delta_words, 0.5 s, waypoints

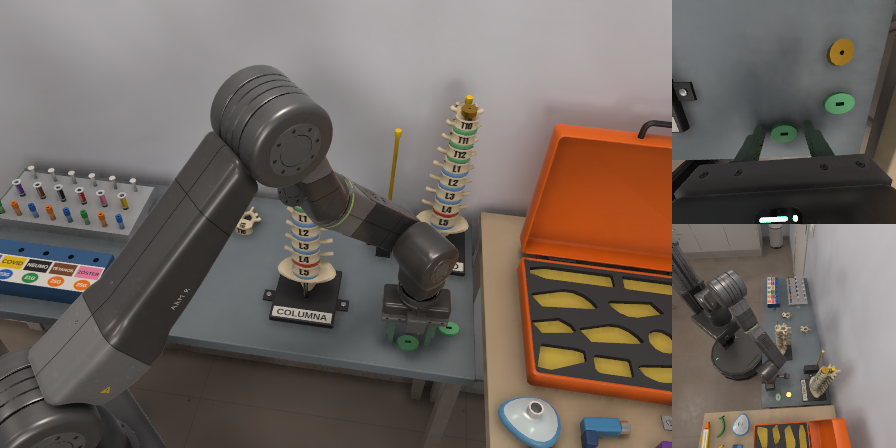R 160 887 570, 0 100 0, 100 0 -9, 55. Base. Camera 903, 2 72 69, 100 -3 0

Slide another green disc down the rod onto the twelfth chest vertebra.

R down 3 near 1 tipaway 0 close 19 B500500500
